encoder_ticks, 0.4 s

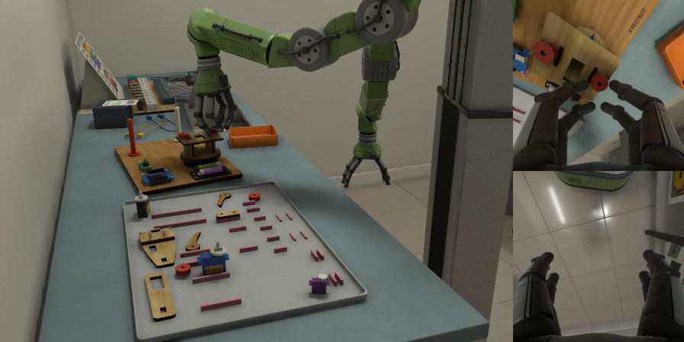R joints 92 -14 25 45 162 66 62, 70 -458 601, 0 0 -100, 99 13 0, 126, tips 18 -74 147, 18 74 147, -18 74 147, -18 -74 147. L joints -28 19 36 48 126 140 -149, 517 -33 931, -9 5 -99, -54 -84 0, 28, tips 19 23 146, 18 -22 146, -18 -12 143, -18 11 143. Torso joints 789. Base. Camera 313 1284 1314, 8 -93 -36, -100 -7 -3
3099,1893,2328,2560,3893,2796,2755,126,18,-74,147,18,74,147,-18,74,147,-18,-74,147,1731,2263,2456,2597,3482,3638,355,28,19,23,146,18,-22,146,-18,-12,143,-18,11,143,789,0,0,2048

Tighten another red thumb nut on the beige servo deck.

3099,1894,2328,2560,3893,2796,2755,126,18,-74,147,18,74,147,-18,74,147,-18,-74,147,1736,2294,2350,2705,3517,3658,944,34,19,25,146,18,-25,146,-18,-25,146,-18,24,147,789,0,0,2048
